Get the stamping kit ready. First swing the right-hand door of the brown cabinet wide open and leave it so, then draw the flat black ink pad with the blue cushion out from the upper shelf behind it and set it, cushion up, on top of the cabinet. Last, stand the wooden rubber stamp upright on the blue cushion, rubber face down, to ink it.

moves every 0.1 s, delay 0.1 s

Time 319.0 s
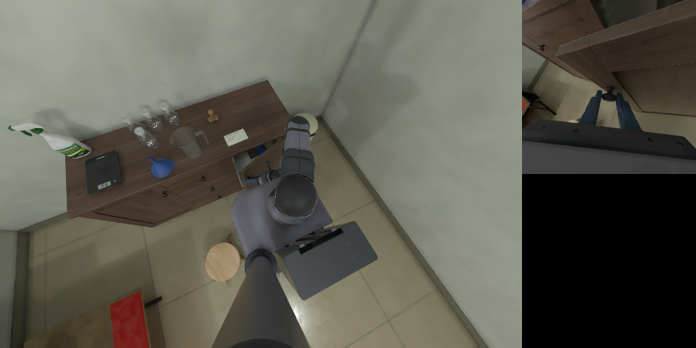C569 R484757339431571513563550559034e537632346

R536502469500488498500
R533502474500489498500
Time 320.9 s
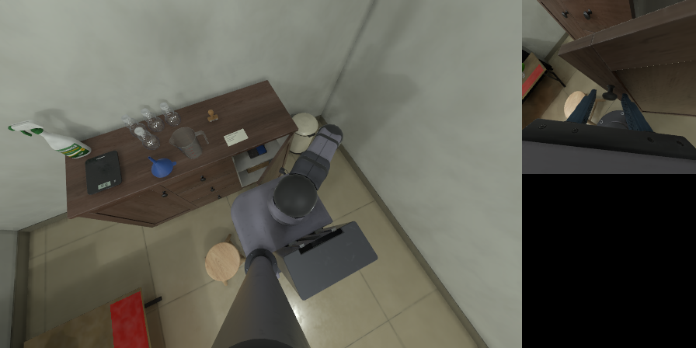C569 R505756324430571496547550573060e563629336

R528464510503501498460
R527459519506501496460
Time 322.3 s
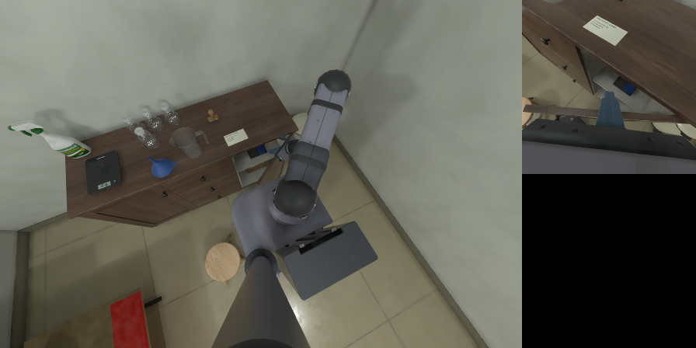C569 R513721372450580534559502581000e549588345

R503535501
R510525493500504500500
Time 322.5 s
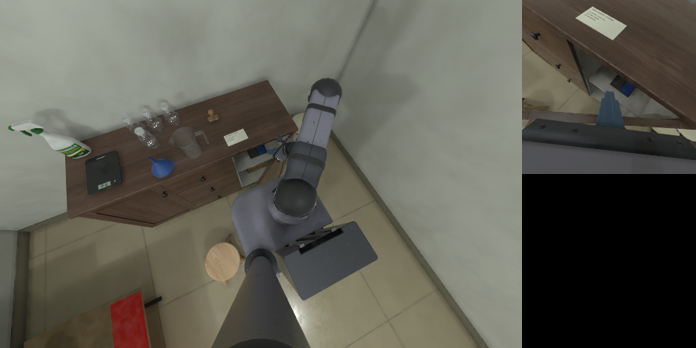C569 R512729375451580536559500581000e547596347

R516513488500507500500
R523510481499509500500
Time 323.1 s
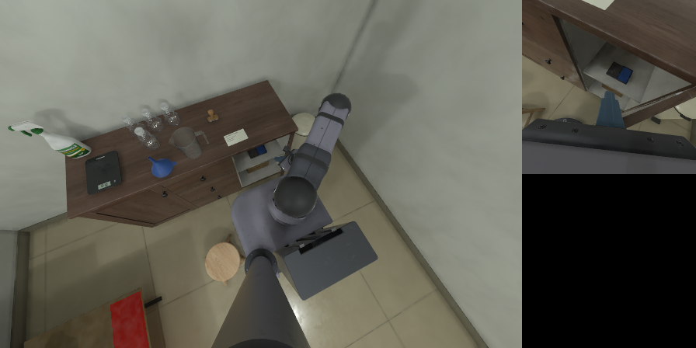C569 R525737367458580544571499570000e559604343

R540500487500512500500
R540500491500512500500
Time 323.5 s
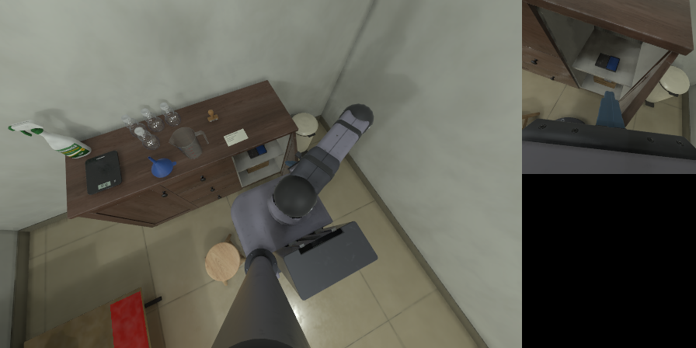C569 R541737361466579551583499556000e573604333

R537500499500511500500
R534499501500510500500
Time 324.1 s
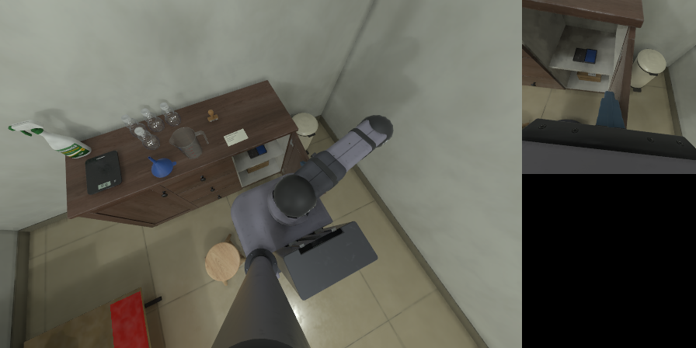C569 R563736362479579557593499536000e582603323

R524499507500507500500
R520500507500506500500
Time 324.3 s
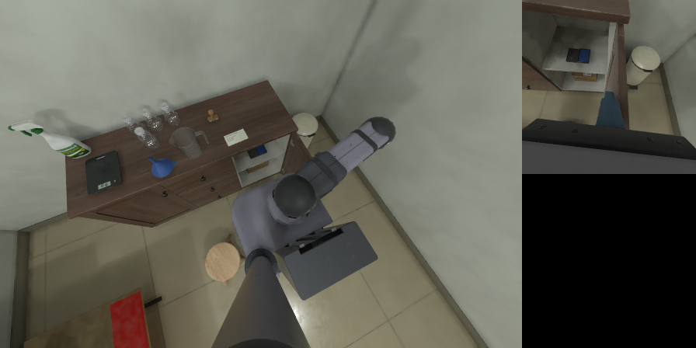C569 R569736363482579559595499531000e583603322

R515500504500505500500
R502500498
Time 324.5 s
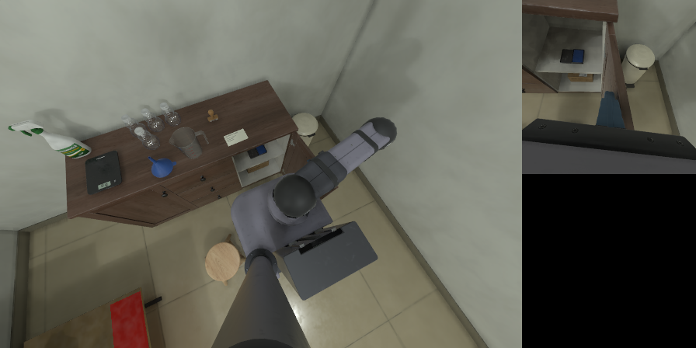C569 R573736365484579559596499526000e584603321

R487500493501500500540
R471501491502497500540
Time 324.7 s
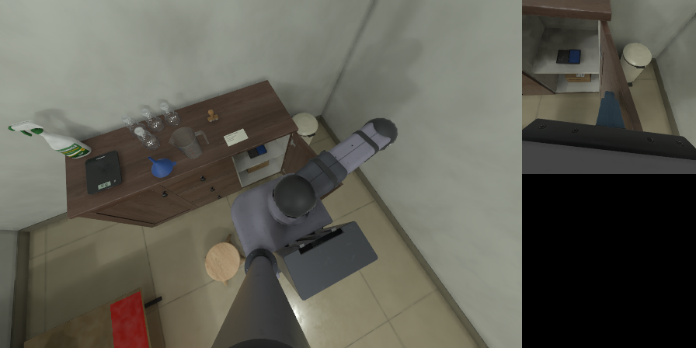C569 R574736364486579560597499524000e584603321

R460501493502496501540
R454502502503495502540
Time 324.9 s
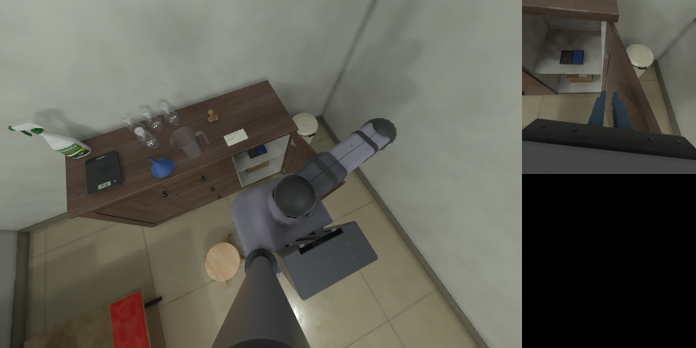C569 R569736363485578560597499526031e583604321

R453502512503495502540
R456502521503495502530
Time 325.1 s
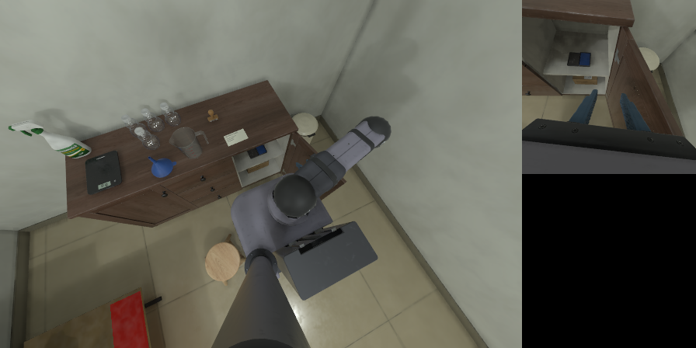C569 R559737362482577561596500529070e581606325

R459502525504494501500
R465502526504494501500
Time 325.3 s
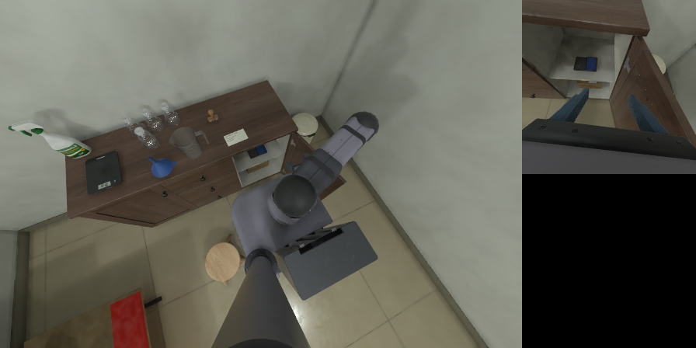C569 R550737366479576562595500532100e575608331

R472502525504495501500
R480501520503497501500
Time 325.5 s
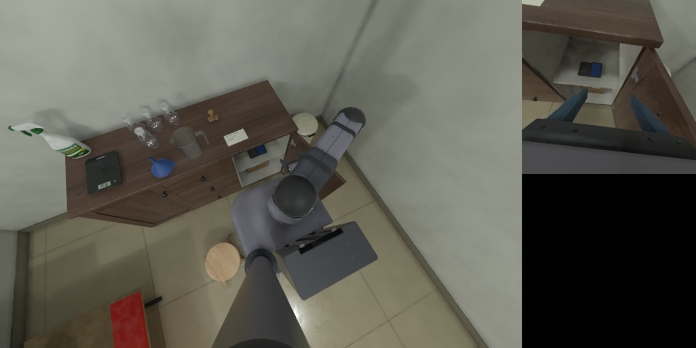C569 R542738372475574563593500537100e568610337

R487500515502498500500
R493500508
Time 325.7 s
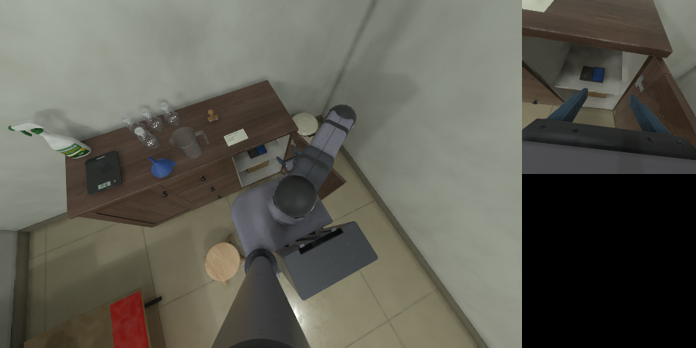C569 R537738376473572564592499539100e563611340

R497500504501499500500
R500500501
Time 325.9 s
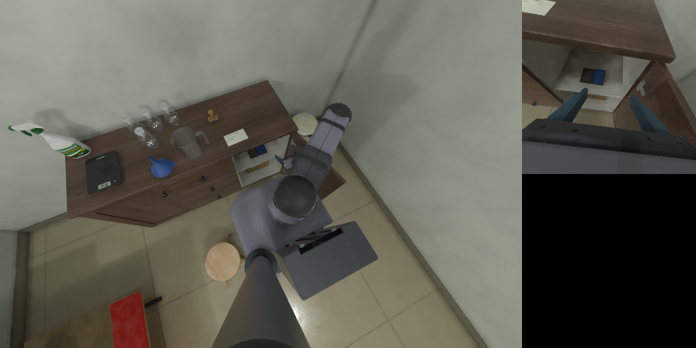C569 R535738378473572564592499540100e561611342

hold
hold
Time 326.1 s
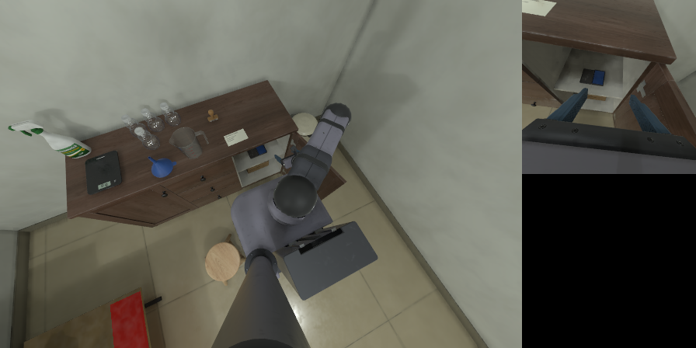C569 R535738379473571565592499540100e561611342

hold
R500502500
R500505500e500505500
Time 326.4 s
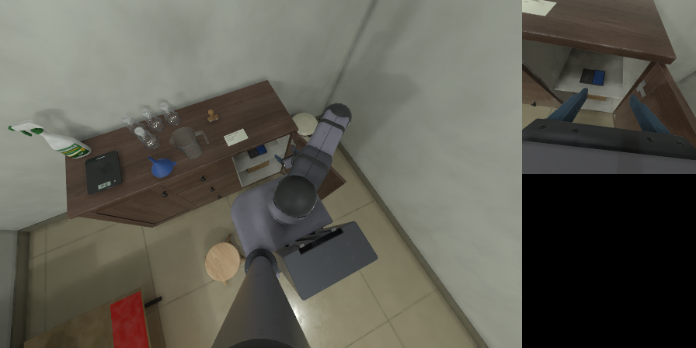C569 R535738379473571565592499540100e561611342

R500510500e500510500
R500515500e500515500
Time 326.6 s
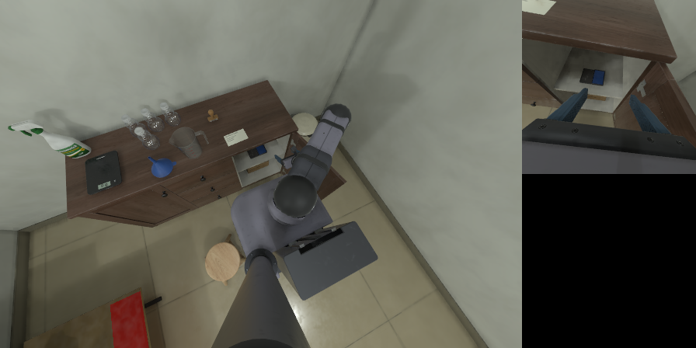C569 R535738379473571565592499540100e561612342

R500519500e500519500
R500523500e500523500
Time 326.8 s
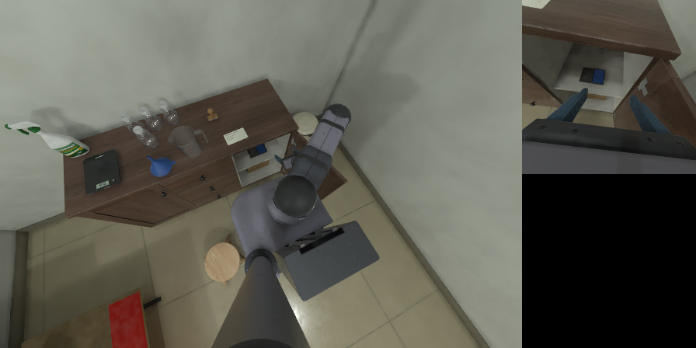C569 R535739379473571565592499540100e561612342

R500526500e500526500
R500525500e500525500
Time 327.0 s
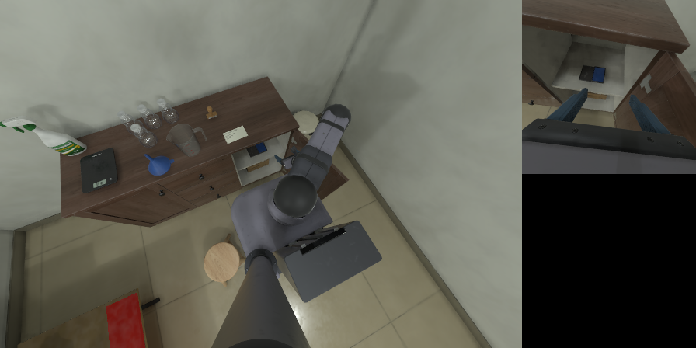C569 R535739379473571565592499540100e561612342

R500523500e500523500
R500522500e500522500
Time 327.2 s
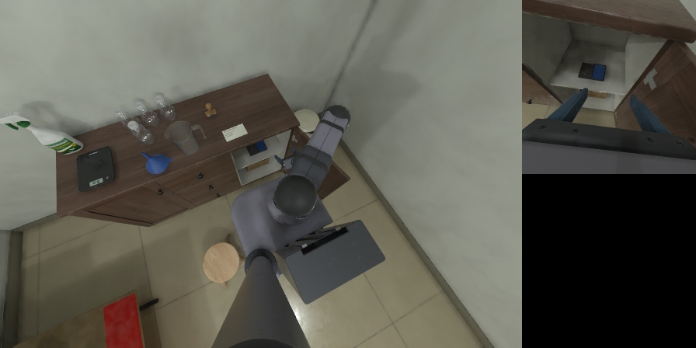C569 R535740379473571565592499540100e561613341

R500522500e500521500
R500522500e500521500
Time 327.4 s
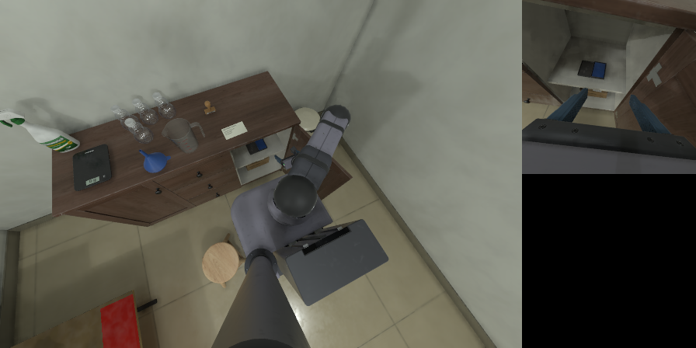C569 R535740379473571565592499540100e561613341

R500520500e500520500
R500519500e500519500
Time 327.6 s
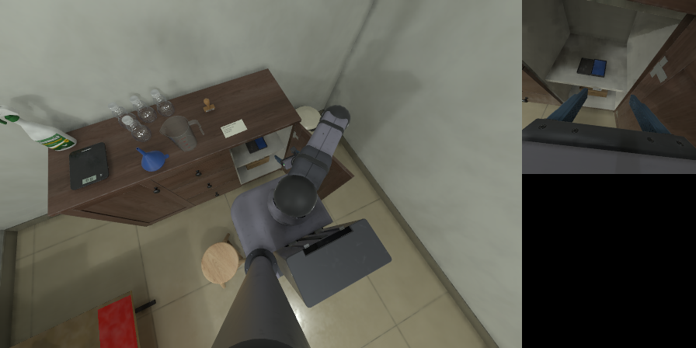C569 R535740379473571565592499540100e561613341

R500518500e500518500
R500519500e500519500
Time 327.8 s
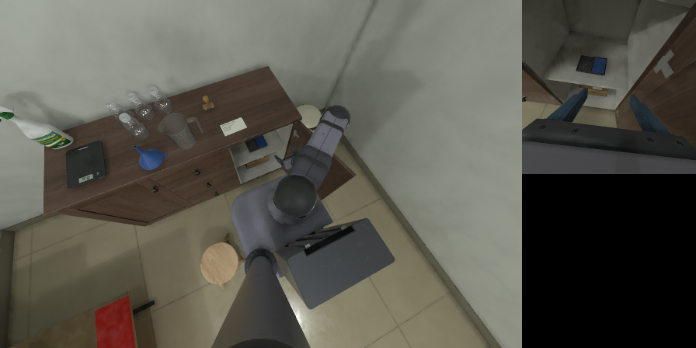C569 R535740379473571565592499540100e561613341

R500519500e500519500
R500519500e500518500
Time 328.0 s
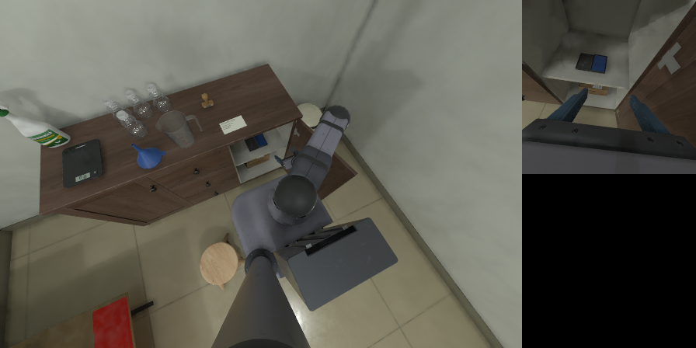C569 R535740379473571565592499540100e561613341

R500518500e500517500
R500517500e500517500
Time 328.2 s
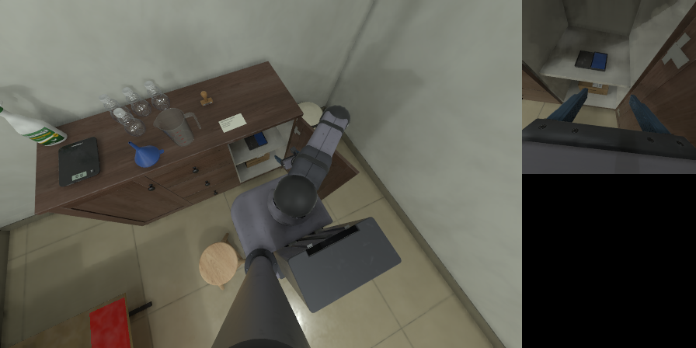C569 R535740379473571565592499540100e561613341

R500517500e500517500
R500517500e500516500
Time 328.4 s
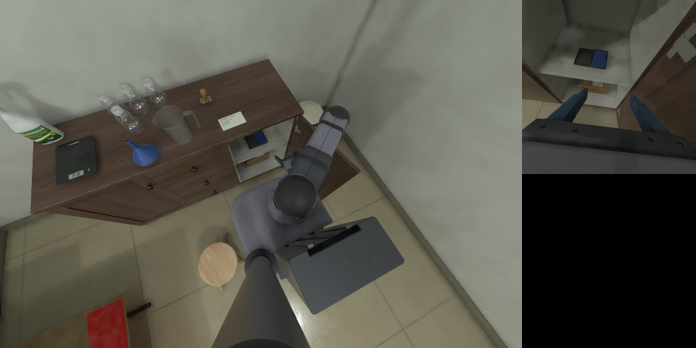C569 R535740379473571565592499540100e561614341

R500515500e501514500
R500517499e501517500
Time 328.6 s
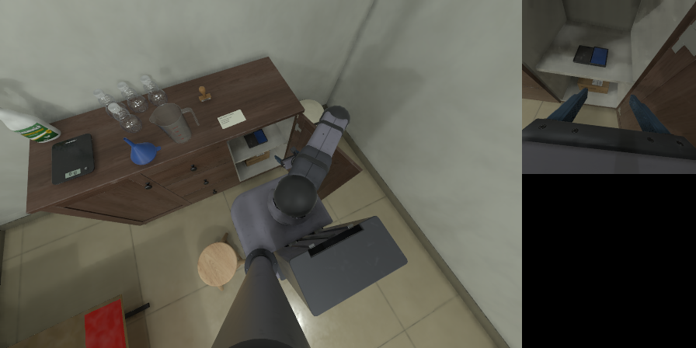C569 R535740379473571565592499540100e561614341

R500521500e500521500
R500521501e500521500
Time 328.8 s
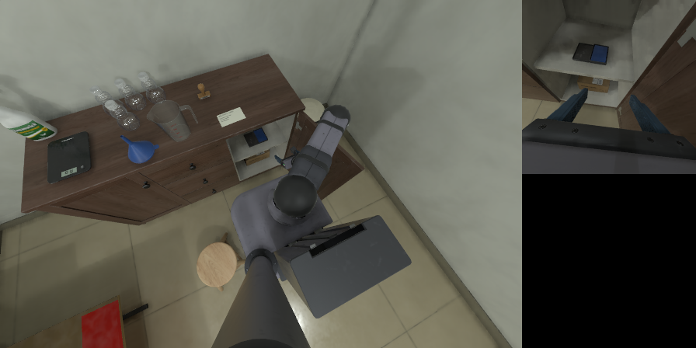C569 R535739379473571565592499540100e561613341

R500519500e500519500
R500516499e501515500
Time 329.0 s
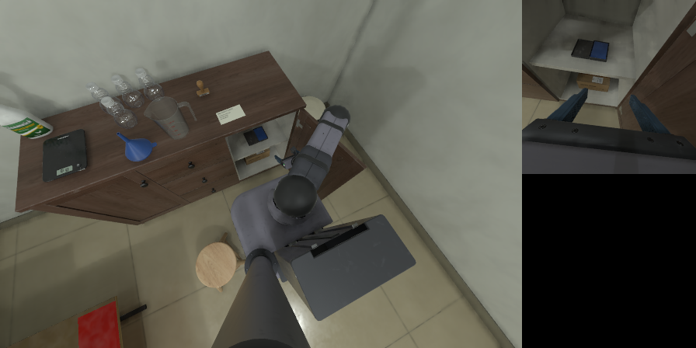C569 R535740379473571565592499540100e561613341

R500511500e501511500
R500507500
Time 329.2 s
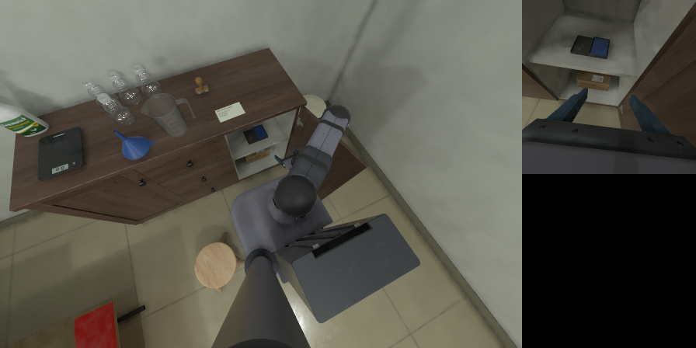C569 R535739379473571565592499540100e561612341

hold
R500501500
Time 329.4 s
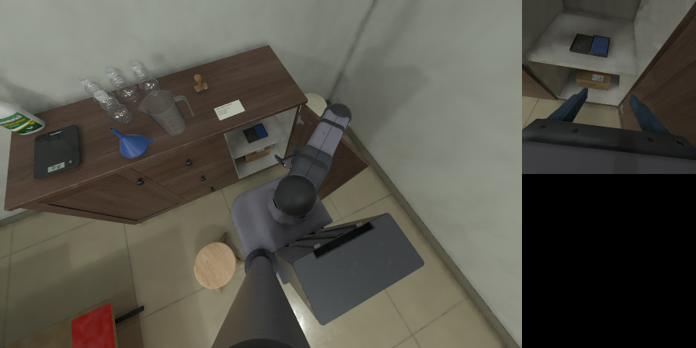C569 R535738379473571565592499540100e561611342

hold
hold
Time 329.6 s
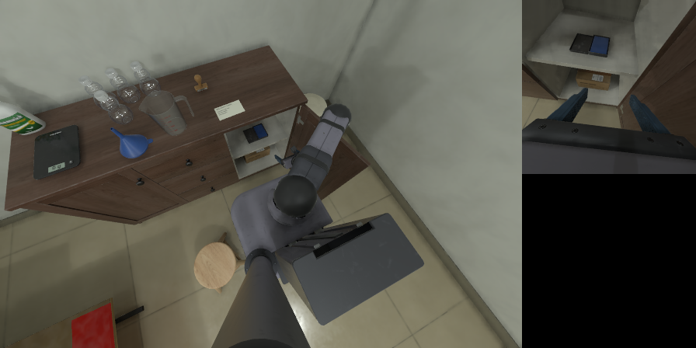C569 R535738379473571565592499540100e561612342

R494501508500500501500
R488500516501500501500
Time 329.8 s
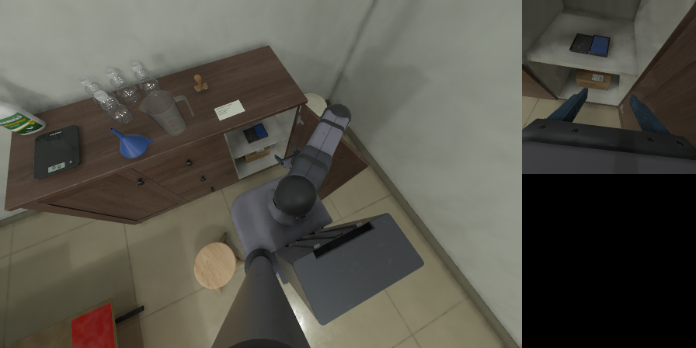C569 R535738379473571565592499540100e561612342

R480498527502499502500
R474496535502499502500
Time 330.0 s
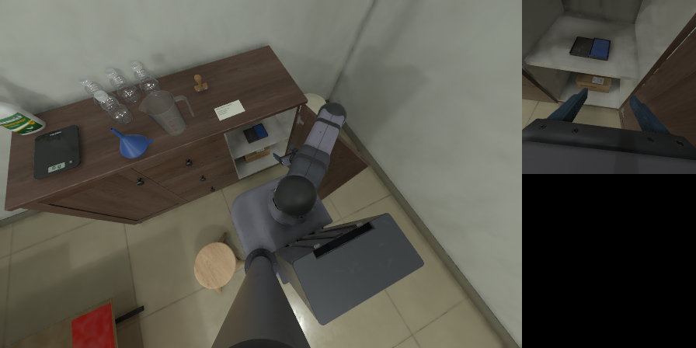C569 R532738383472570565592499540100e558612343

R470495540502500503500
R469494541503501503500
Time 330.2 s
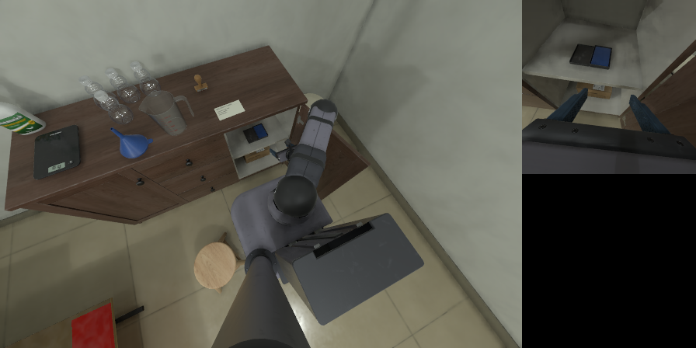C569 R526738391470569566591501541100e551612346

R469495541503500503500
R469497541502500502500
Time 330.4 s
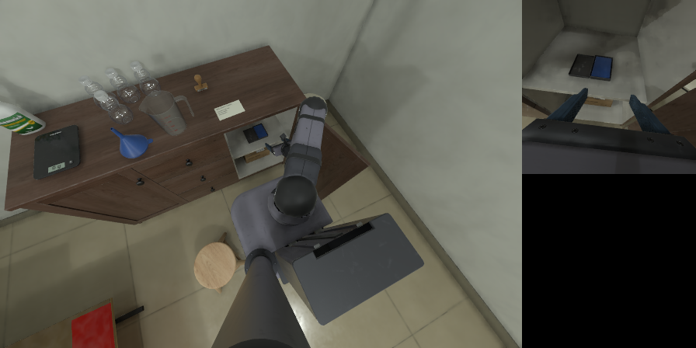C569 R519736400469567568592502540100e543612349

R469500541503500502500
R470504540503500501500
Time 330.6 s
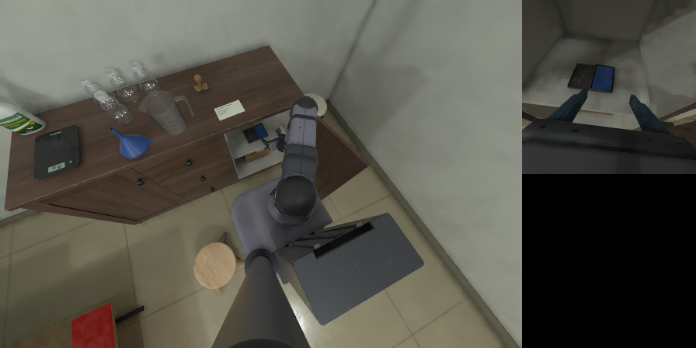C569 R512736409468565569591503541100e537613351

R473508536503501500500
R476510532
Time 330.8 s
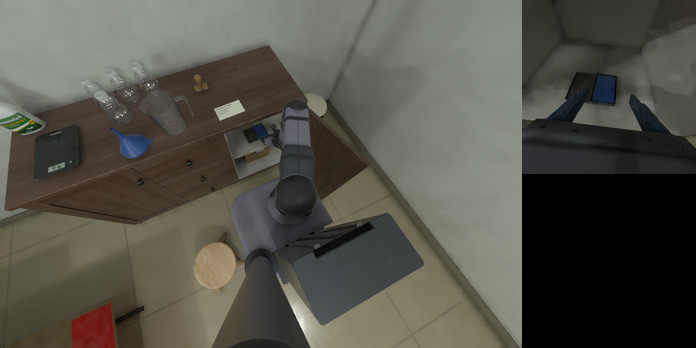C569 R506737418467563570591502541100e530616351

R482511523502500499500
R488509516
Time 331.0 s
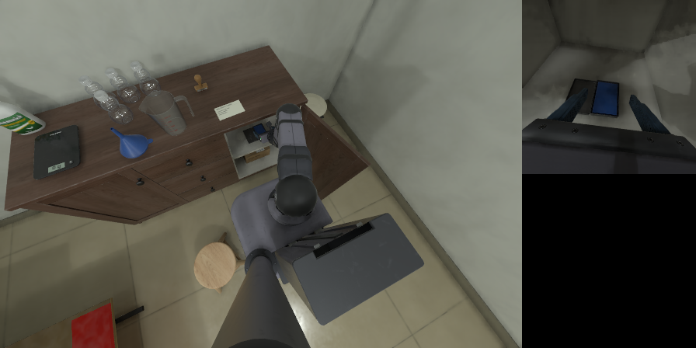C569 R501739424468562571592502540100e526621351

R494506508501500499500
R498503504
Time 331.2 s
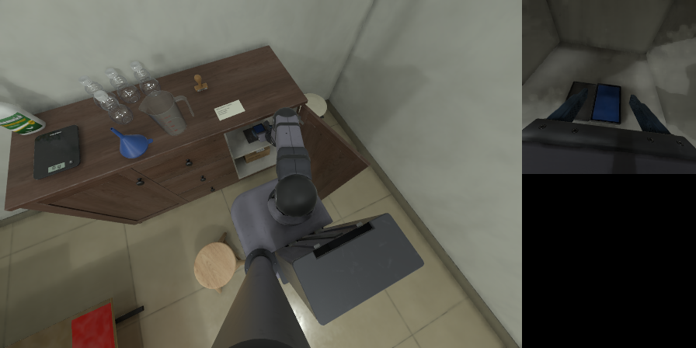C569 R499741427468562572592501540100e523625350

hold
hold
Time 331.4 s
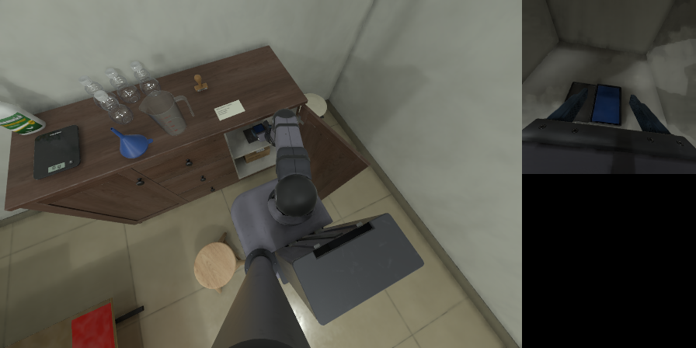C569 R499742427468562572592500540100e522626350

hold
R500501500
R499503500
R499505499
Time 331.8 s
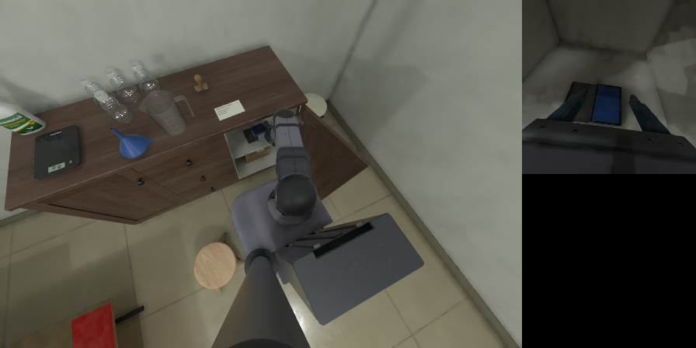C569 R499742427468562572592500540100e522626350

R499505499
R499505500
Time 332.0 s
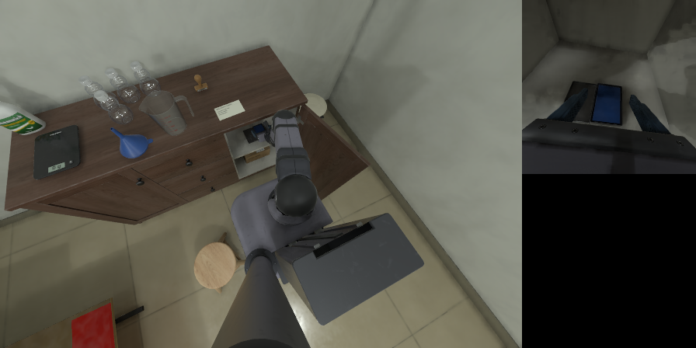C569 R498743427468562572592500540100e522627349

R500506500
R500506500
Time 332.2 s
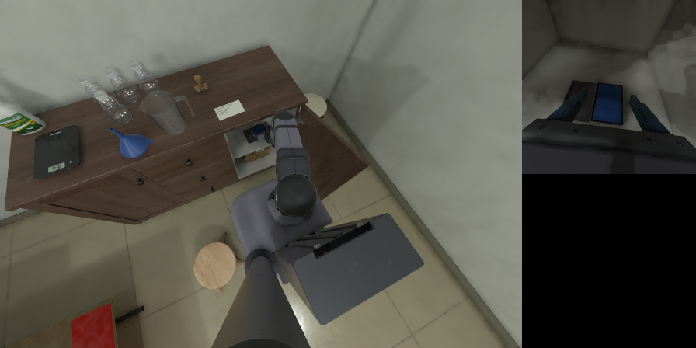C569 R498744427468562572592500540100e522628349

R500505500
R500505500
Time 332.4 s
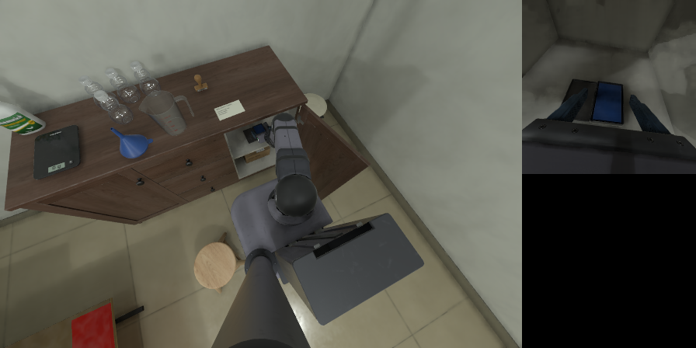C569 R498745427468562572592500540100e522630348

R500505500
R500505500
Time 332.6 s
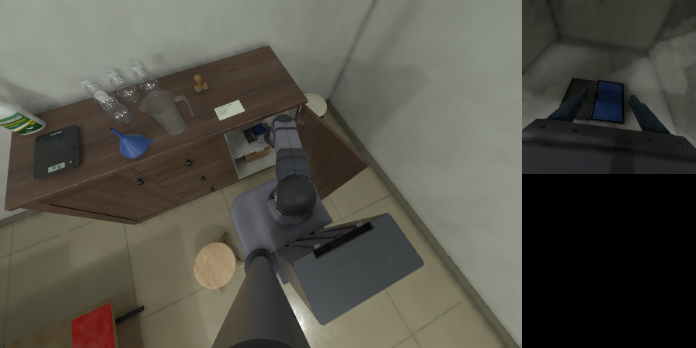C569 R498746427468562572592500540100e522631348

R500505499
R500505500
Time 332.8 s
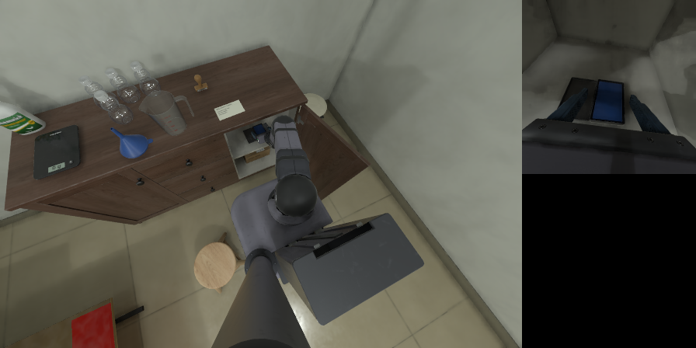C569 R498747427468562572592500540100e522632348

R500505501
R500500500500500500500
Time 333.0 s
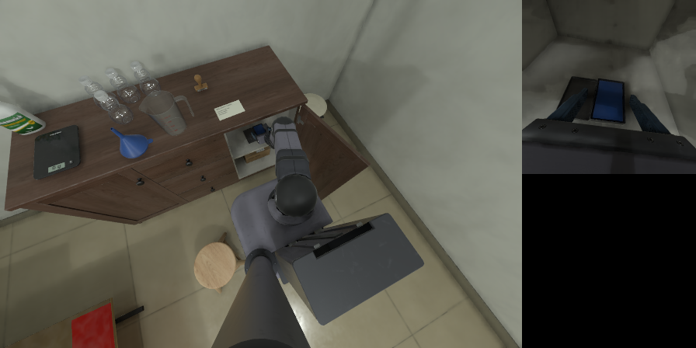C569 R498748427468562572592500540100e522633347

hold
hold
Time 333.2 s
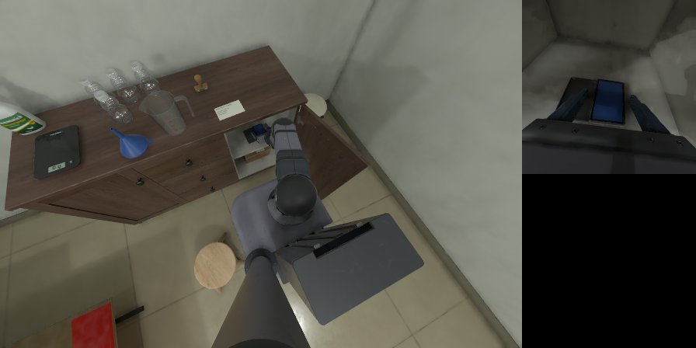C569 R498748427468561572592501540100e522634347

R500500500
hold
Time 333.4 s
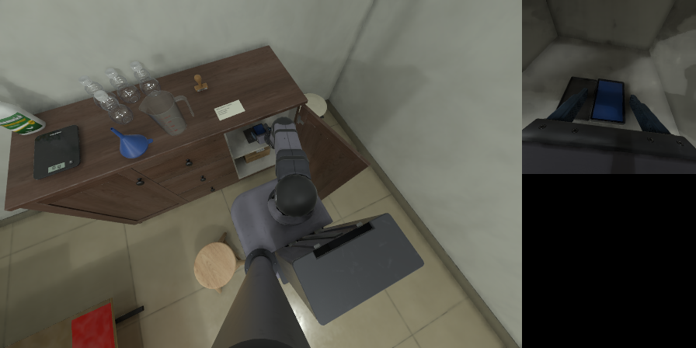C569 R498748427468562572592500540100e522633347

hold
R500500500500500500460
R500500500500500500460
R500499500500500499460
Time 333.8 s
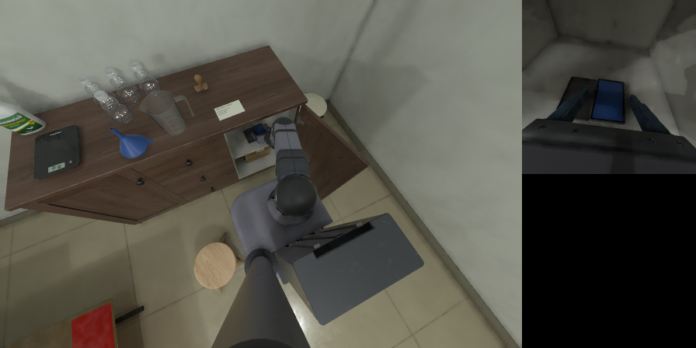C569 R498748427468562572592500540100e522633347

R501499499500500499460
R500500500500500500490
